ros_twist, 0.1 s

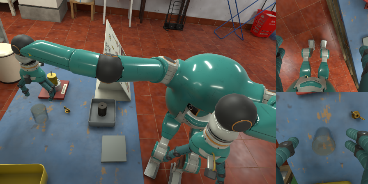R 379 -686 896, -2 -2 -100, -31 95 -1, 81, tips 0 -50 146, 12 49 147, -12 49 146. L 505 -51 1009, 0 0 -100, 0 -100 0, 126, tips 0 75 145, 12 -74 147, -12 -74 147. Base. Camera 799 -184 1479, -73 -15 -67, -33 93 15

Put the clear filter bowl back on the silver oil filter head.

right_twist: {linear: {x: 0.084, y: 0.035, z: -0.027}, angular: {x: 0.05, y: -0.04, z: 0.00}}
right_gripper: {position: 0.082}
right_thumb: {thumb_x: 0.000, thumb_y: 0.000, thumb_z: 0.000}
right_index: {index_x: 0.000, index_y: 0.000, index_z: 0.000}
right_middle: {middle_x: 0.000, middle_y: 0.000, middle_z: 0.000}
left_twist: {linear: {x: 0.000, y: 0.000, z: 0.000}, angular: {x: 0.00, y: 0.00, z: 0.00}}
left_gripper: {position: 0.126}
left_thumb: {thumb_x: 0.000, thumb_y: 0.000, thumb_z: 0.000}
left_index: {index_x: 0.000, index_y: 0.000, index_z: 0.000}
left_middle: {middle_x: 0.000, middle_y: 0.000, middle_z: 0.000}
cmd_vel: {linear: {x: 0.000, y: 0.000}, angular: {z: 0.00}}
